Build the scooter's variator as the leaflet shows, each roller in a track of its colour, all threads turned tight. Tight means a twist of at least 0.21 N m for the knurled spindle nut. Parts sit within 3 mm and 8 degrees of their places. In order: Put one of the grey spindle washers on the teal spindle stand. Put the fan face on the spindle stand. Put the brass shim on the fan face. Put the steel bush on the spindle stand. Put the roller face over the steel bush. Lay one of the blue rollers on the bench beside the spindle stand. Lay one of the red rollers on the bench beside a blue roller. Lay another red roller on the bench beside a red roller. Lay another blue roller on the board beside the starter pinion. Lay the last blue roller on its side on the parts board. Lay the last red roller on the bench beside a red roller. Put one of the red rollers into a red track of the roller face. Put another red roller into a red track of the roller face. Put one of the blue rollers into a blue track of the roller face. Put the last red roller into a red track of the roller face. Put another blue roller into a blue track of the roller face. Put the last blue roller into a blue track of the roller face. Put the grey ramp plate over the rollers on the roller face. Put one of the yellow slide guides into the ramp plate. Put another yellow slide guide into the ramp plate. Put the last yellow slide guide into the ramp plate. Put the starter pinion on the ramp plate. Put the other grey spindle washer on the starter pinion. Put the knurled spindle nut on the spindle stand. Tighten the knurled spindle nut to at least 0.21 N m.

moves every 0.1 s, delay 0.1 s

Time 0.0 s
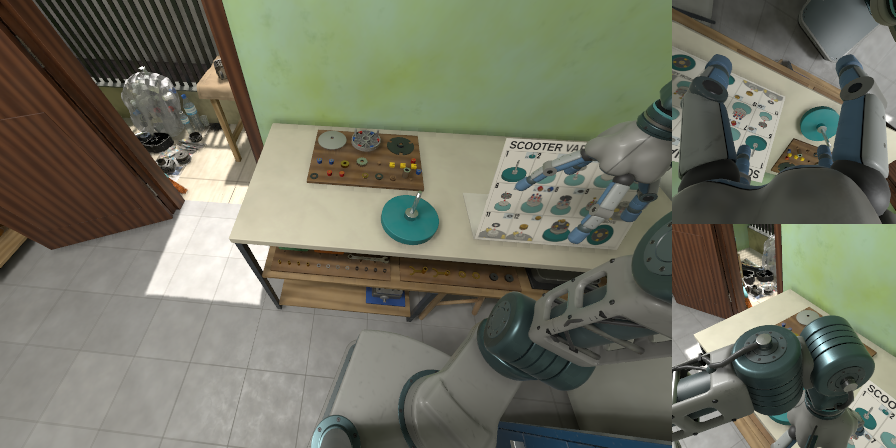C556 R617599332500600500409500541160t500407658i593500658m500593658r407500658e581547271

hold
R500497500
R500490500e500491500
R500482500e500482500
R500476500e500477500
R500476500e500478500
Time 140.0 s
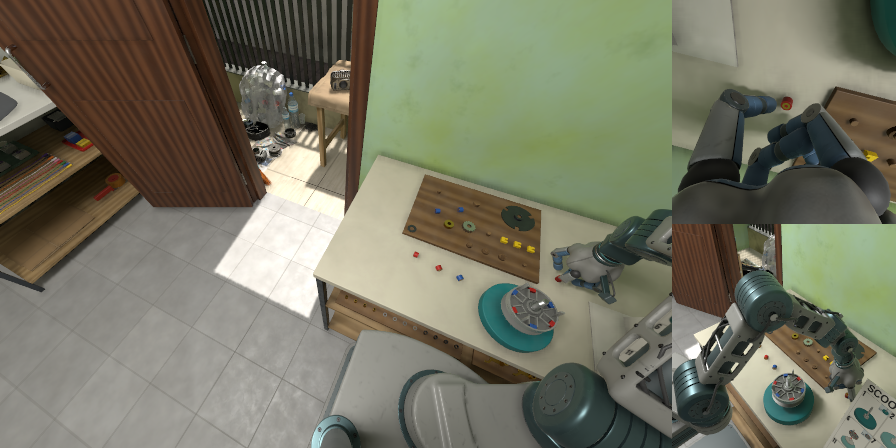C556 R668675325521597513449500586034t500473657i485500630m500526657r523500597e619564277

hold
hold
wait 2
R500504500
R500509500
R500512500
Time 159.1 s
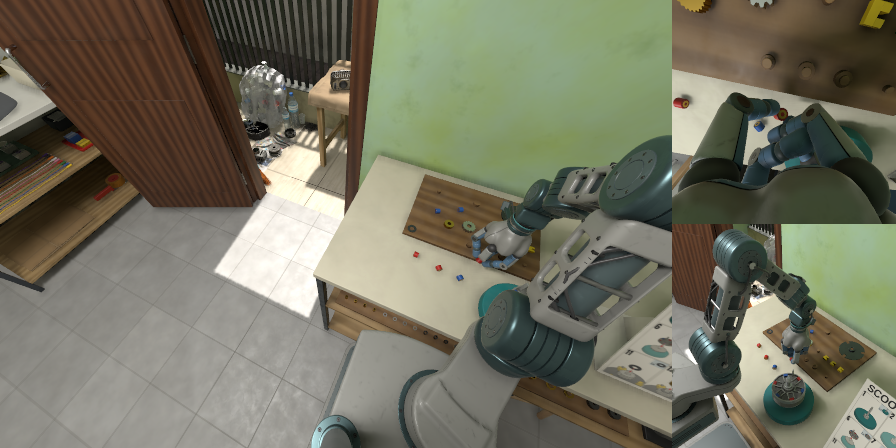C556 R599673336480597488551500414013t500479657i485500630m500511658r523500597e593555301

R436501495487500522500
R438501493488500521500
R442502492488500520500
R449505493490500518500
R459509495492501515500
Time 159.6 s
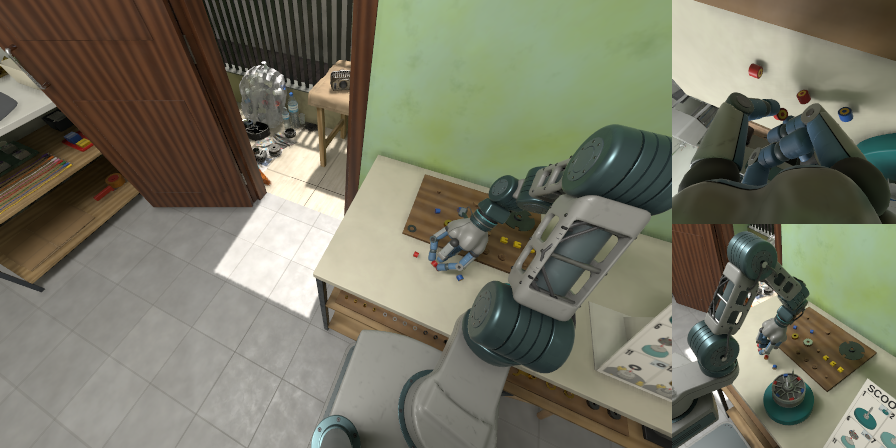C556 R568674332449580468552499415013t500479657i485500630m500511658r523500597e593563315

R471513496494501511500
R484517498
R494516499499500503500
R499513499
R500508500
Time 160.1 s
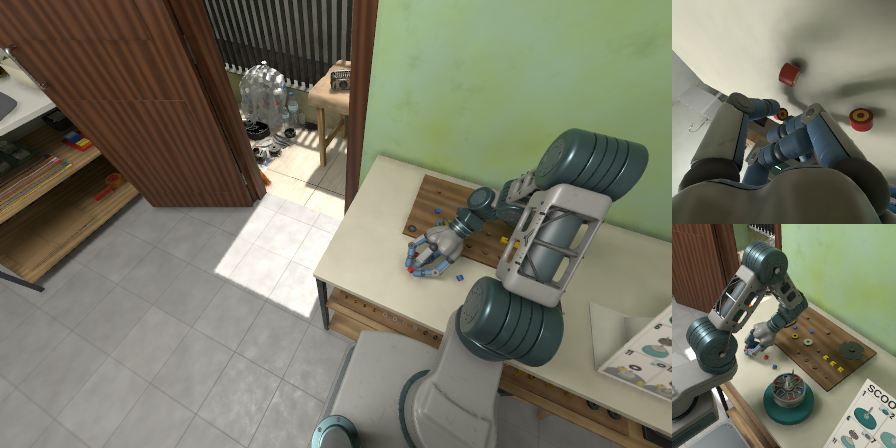C556 R559681331441572464552500415013t500479657i485500630m500511658r523500597e595571324

R500504500
hold
R500500500
hold
Rt500492500m500507500
Rt500487499
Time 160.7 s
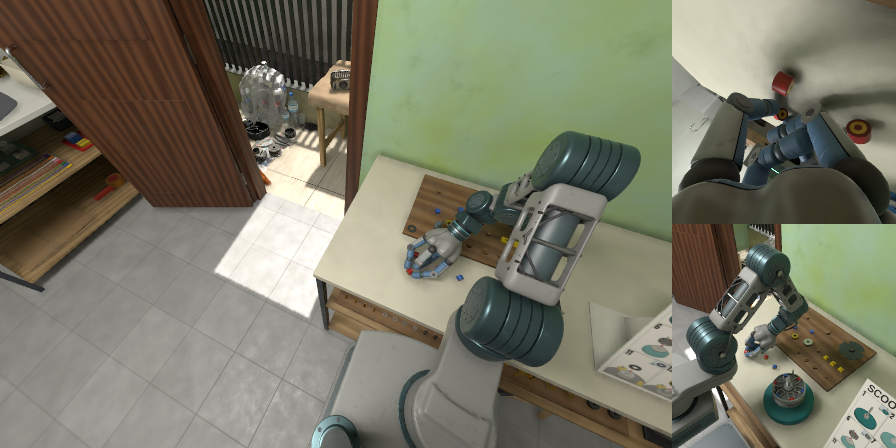C556 R559682331441572464552500414015t500478657i485500630m500512658r523500597e595572324

Rt500488498m500507500
Rt500496500m500507500
Rt500503501m500507500
Rt500506501m500507500
hold
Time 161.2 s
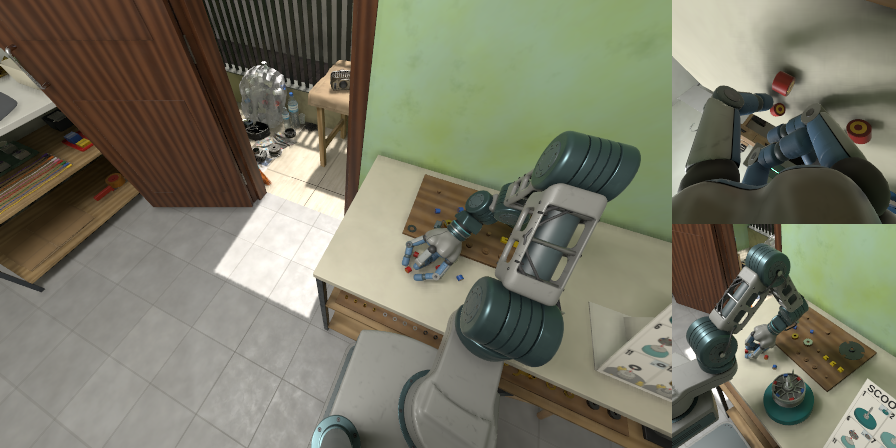C556 R559682331441572464552500414034t500470657i485500630m500522658r523500597e595572324

hold
hold
hold
hold
R500492500
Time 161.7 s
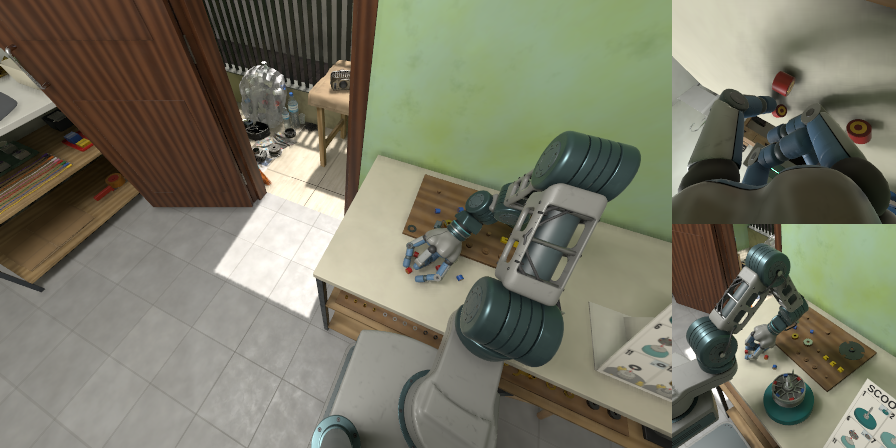C556 R559682331441572464552500414034t500473657i485500630m500526658r523500597e595572324

R500484501501499498500
R501482506506493491500
R501484511511486484500
R501487515515481481500
R502491516518480480500
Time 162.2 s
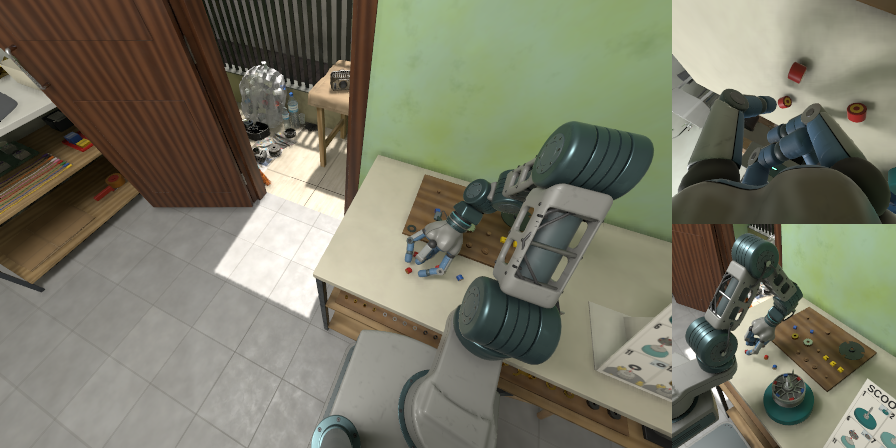C556 R560675334458584466563500422034t500473657i485500630m500526658r523500597e582560316

R503493515520479481500
R503494515521479482500e473482468
R503496514521481484500
R504498512519484487500
R502503507512489492500
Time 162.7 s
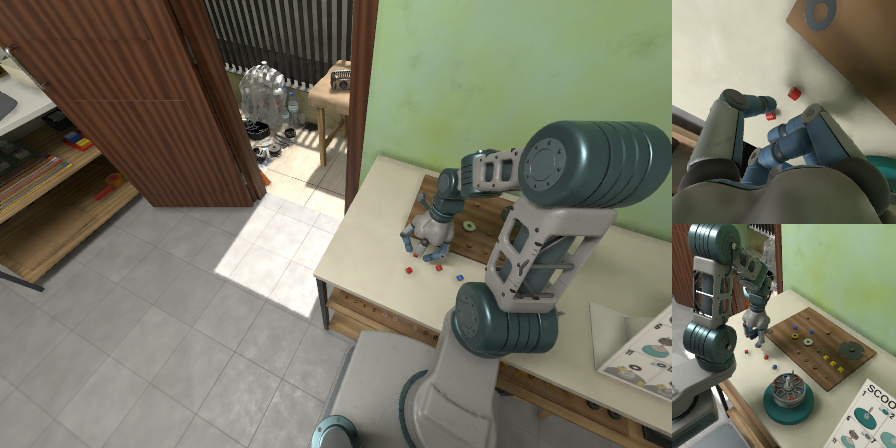C556 R563672343497600495587500451034t500473657i485500630m500526658r523500597e568551302

R501507503506495496500
R501506501
R500502500500500500500
hold
hold
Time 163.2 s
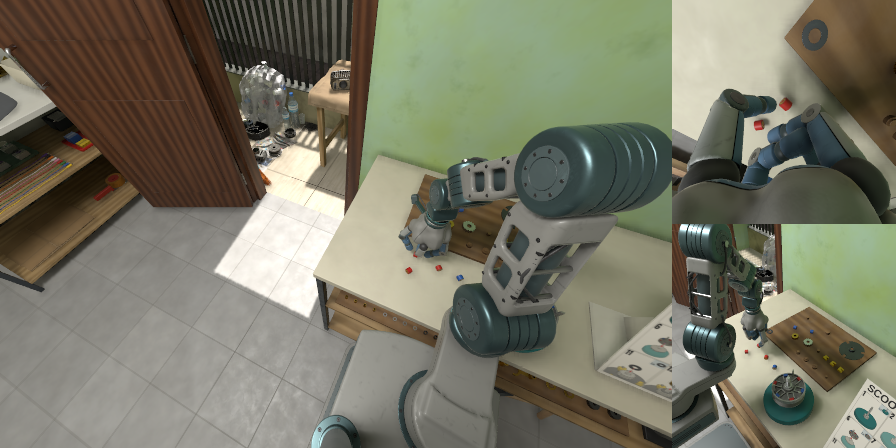C556 R563674344500600500590500455034t500473657i485500630m500526658r523500597e567551302

hold
Rt500497502i502500503m500504501r499500504
Rt500481506i532500526m500520505r482500540
Rt500459506i587500533m500543506r416500567
Rt500445500i619500509m500557500r372500549
Rt500457495i604500482m500549495r369500508
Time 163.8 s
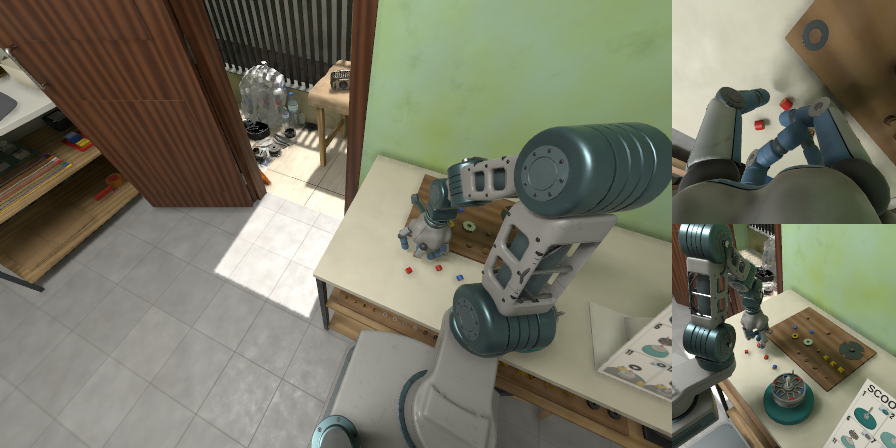C556 R563674344500600500589500455092t500443664i538500663m500554664r487500652e567551302

Rt500474493
Rt500489496
Ri510500492r488500490
Rr494500495
Rt500512500m500489499
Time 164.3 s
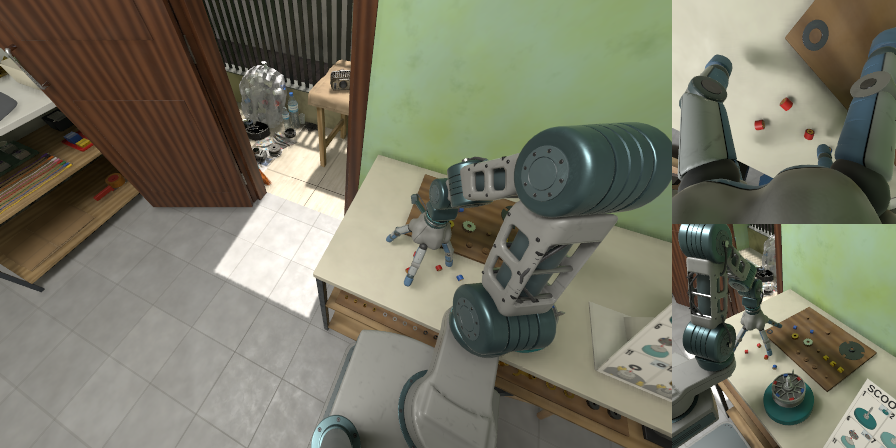C556 R563674344500600500589500455160t500406657i623500639m500593658r378500639e567551302

hold
Rt500511500m500490499
Rt500511499m500490499
Rt500512500m500489500
Rt500512500m500488500
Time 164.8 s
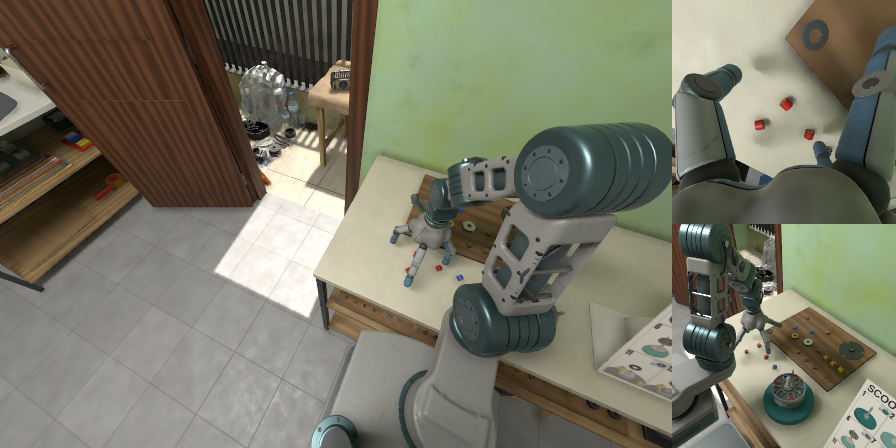C556 R563674344500600500589500455131t500427657i624500638m500576658r376500638e567551302

Rt500512500m500488500
Rt500512500m500488500
Rt500512500m500488500
Rt500512500m500488500
Rt500512500m500488500
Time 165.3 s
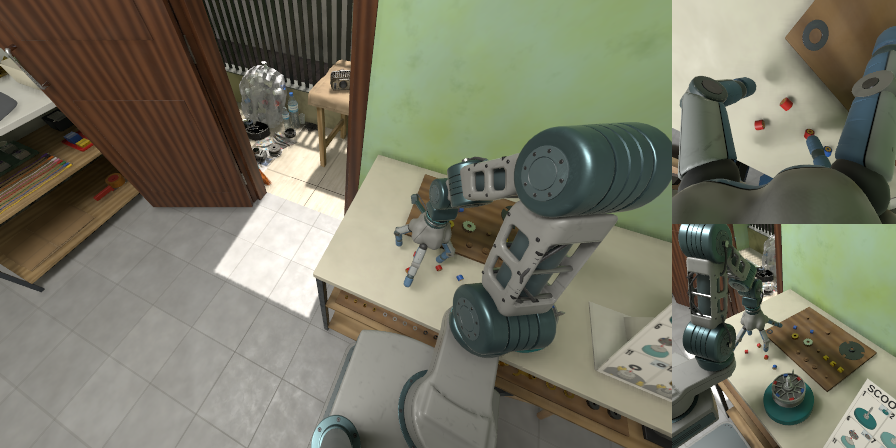C556 R563674344500600500589500455094t500446658i624500638m500558658r376500638e567551302

Rt500512500m500488500
Rt500512500m500488500
Rt500512500m500488500
Rt500512500m500487500
Rt500512500m500487500
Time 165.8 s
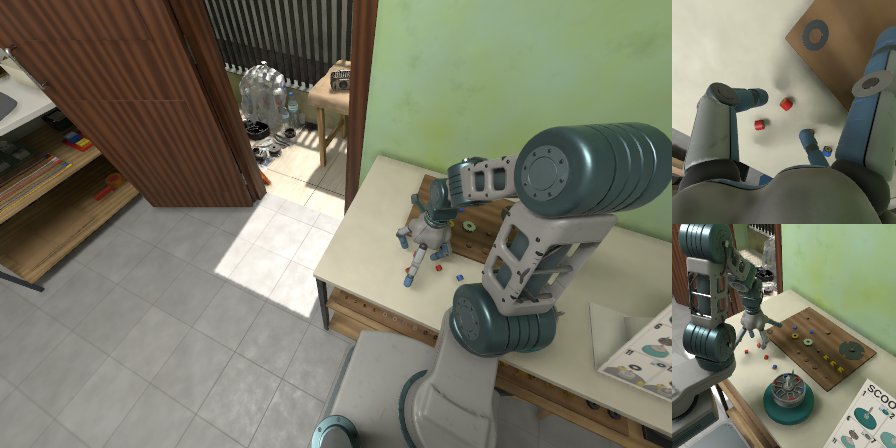C556 R563674344500600500589500455057t500465658i624500638m500540658r376500638e567551302

Rt500512500m500487500
Rt500505500m500487500
Rt500505500m500494500
Rm500494500
Rt500504499m500495498r501500501
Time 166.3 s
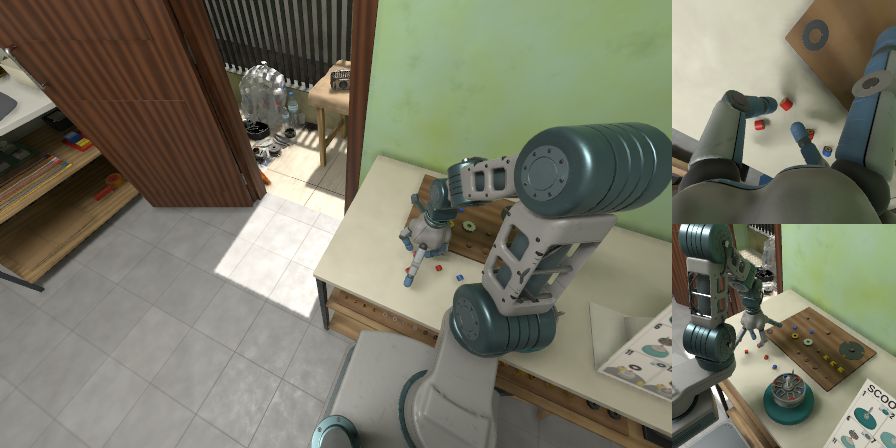C556 R563674344500600500589500455030t500477658i624500638m500526658r376500638e567551302

Rt500508497i497500502m500488495r503500503
Rt500499500i500500499m500499500r501500500
Rt500498501i501500499
hold
Rr499500499
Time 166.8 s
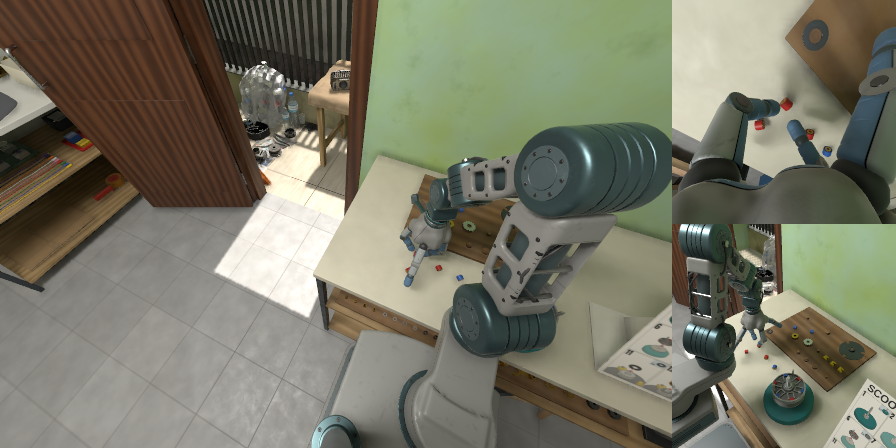C556 R563674344500600500589500455025t500478657i624500638m500522657r377500639e567551302

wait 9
R501500501
R501503501
R500507500
R500511499
R500514499
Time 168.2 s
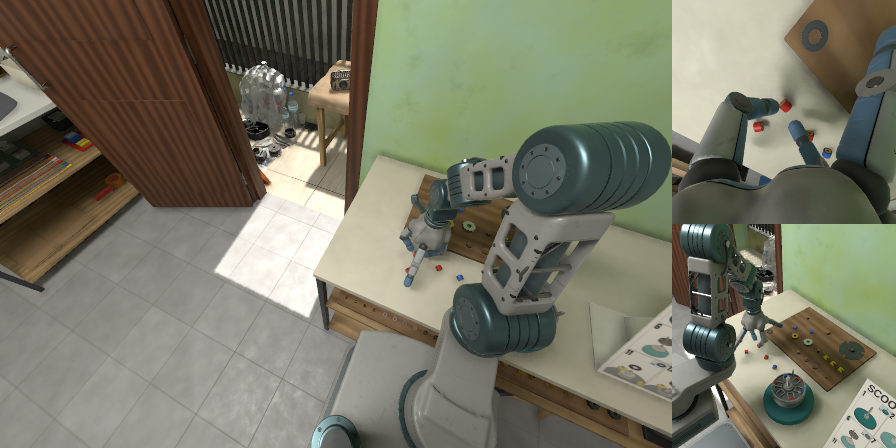C556 R563676344500600500589500455026t500478658i624500638m500522657r376500638e567552304

R500513500
R500509501
R500505500
hold
hold
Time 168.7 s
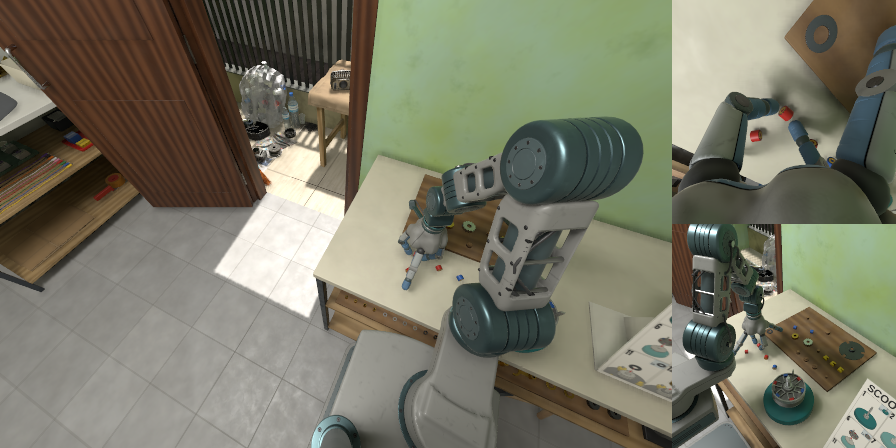C556 R563681344500600500589500455026t500478658i624500638m500522657r376500638e567554308

hold
Rt500505500m500495500
hold
Rt500505500m500495500
Rt500505500m500495500
Rt500505500m500495500
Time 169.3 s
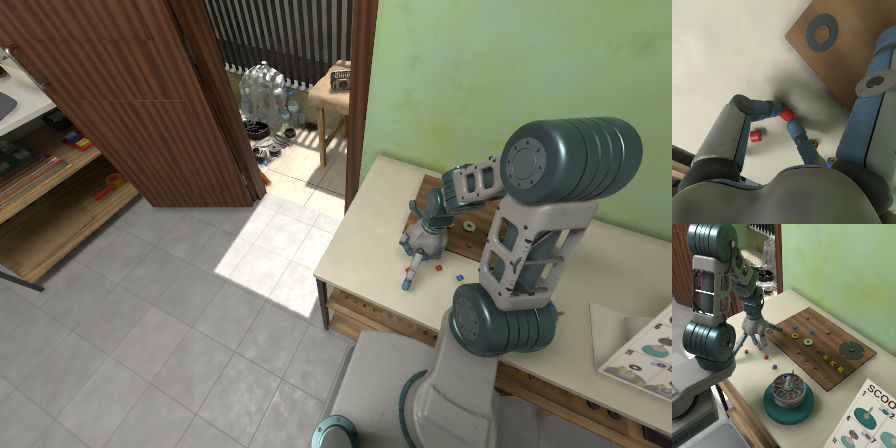C556 R563681344500600500589500455014t500484658i624500638m500517658r376500638e567554308

Rt500505500m500495500
Rt500502499i499500501m500497499
Rt500504497i495500505m500493496r503500502
Ri493500506r505500505
Rt500506498i493500506m500492496r507500506
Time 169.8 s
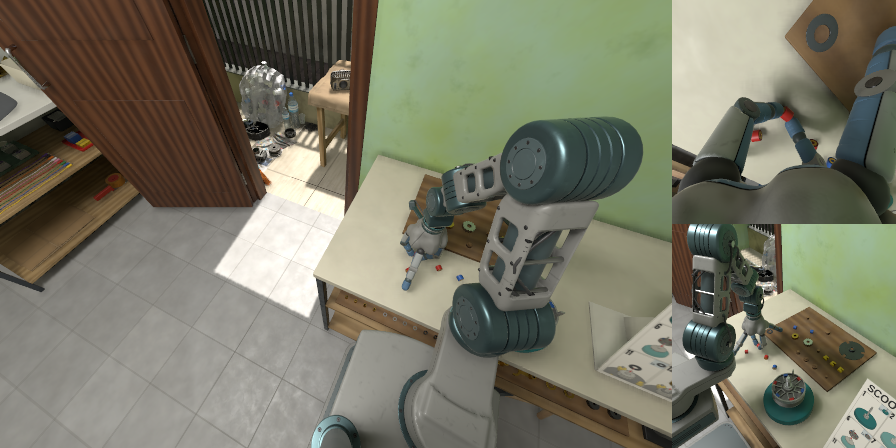C556 R563681344500600500589500455010t500486657i621500641m500515658r379500640e567554308

Ri494500505r507500505
Ri494500505r506500505
Ri496500503r506500504
R500499500i499500501r506500504
R501493500i501500499r503500502
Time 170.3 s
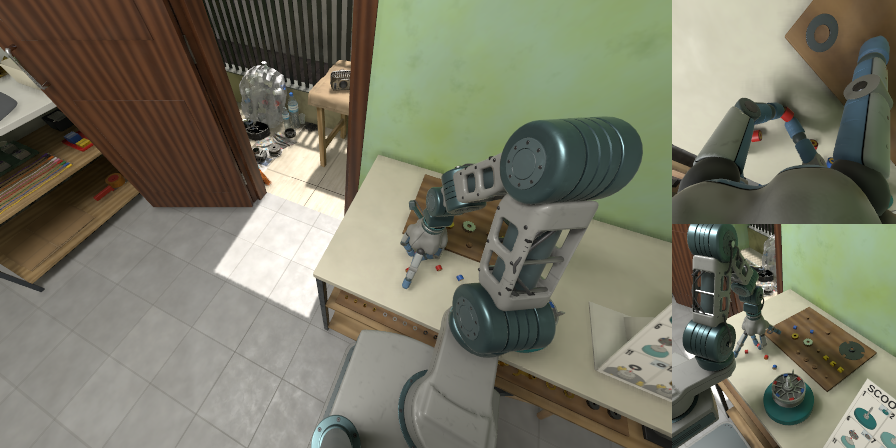C556 R563681344500600500589500455010t500487658i613500647m500515658r389500648e567554308

R504485498r504500502
R518477488501499500500
R533473478502499499500e525488453
R544472470503499499500e535490442
R549472467503498499500e538493436
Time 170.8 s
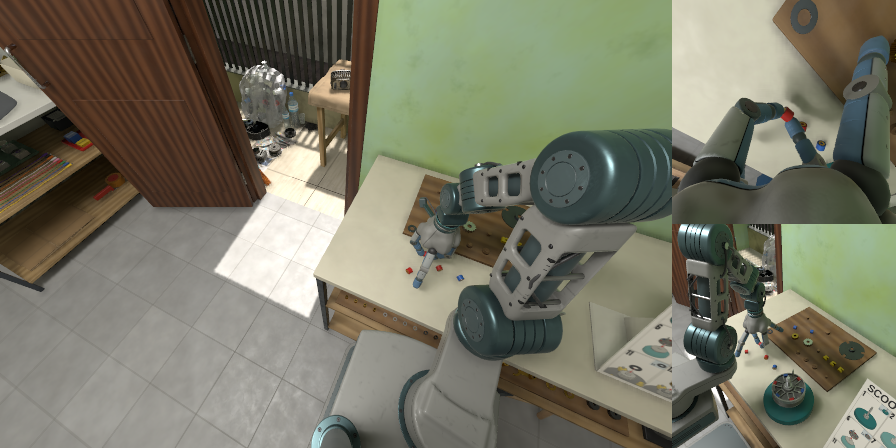C556 R573671338501600502590500456010t500487658i614500646m500515658r392500650e576549289

R551471466503498498500e535496435
R551471466502499498500e530497436
R551471466502499499500e524499439
R552472466503499499500e517500443
R551472466503499498500e510499448
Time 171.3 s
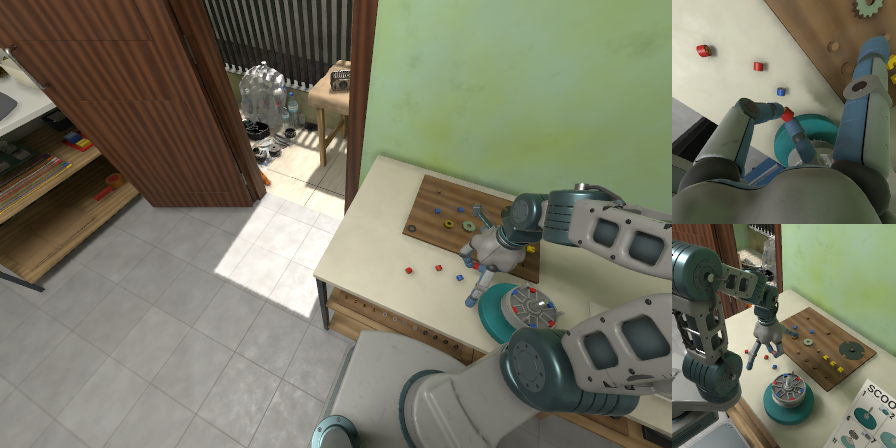C556 R602654319504600509591500460010t500487658i614500646m500515658r393500650e590547255

R550475467503499498500e503500457
R547484469502499499500
R541495473502499499500
R527510483
R513521492
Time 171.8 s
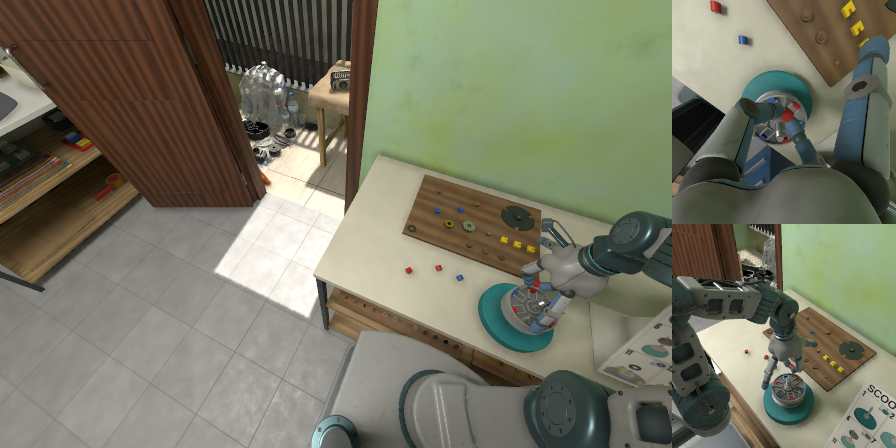C556 R624649305505599514592501462010t500487658i614500646m500515658r393500650e591547241

R504522498
R501515500
R500507499
hold
hold
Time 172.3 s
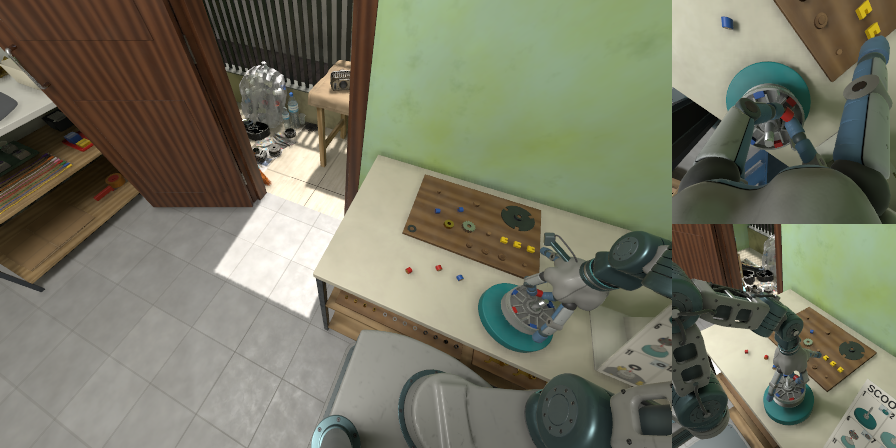C556 R625656304506599513592500461010t500487658i614500646m500515658r393500650e594547245

hold
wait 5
R499503501
R499506502500501500500
R500507501
R500506500e505502501
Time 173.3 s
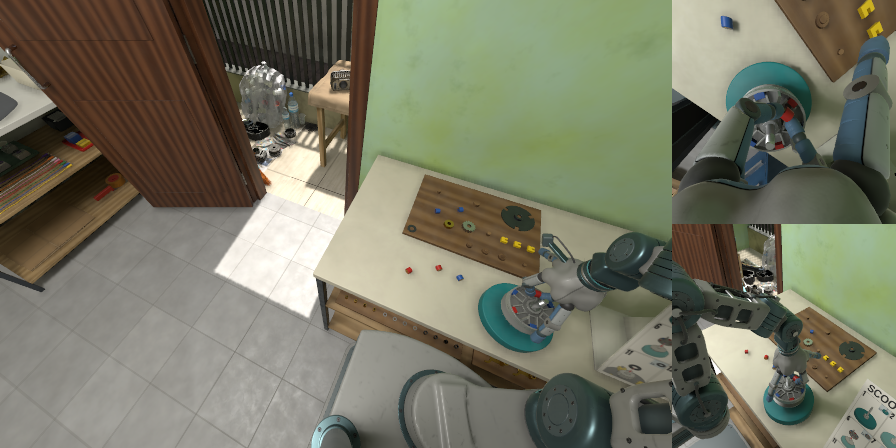C556 R625657304506599513592500461010t500487658i614500646m500515658r393500650e594548246

hold
R500501500
hold
hold
hold
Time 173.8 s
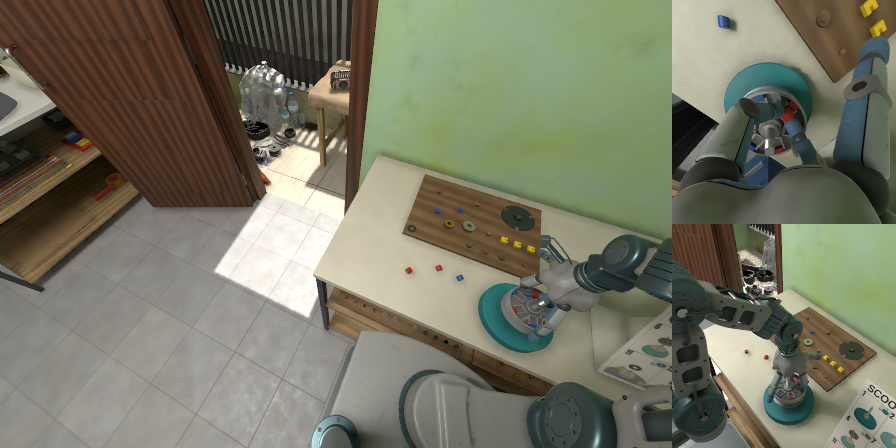C556 R625658304506599513592500461010t500487658i614500646m500515658r393500650e595548246

Rt500503499m500496499
R500499500t500499500m500499500
Rt500498500m500502500
Rt500496500m500504499
Rt500496499m500505499
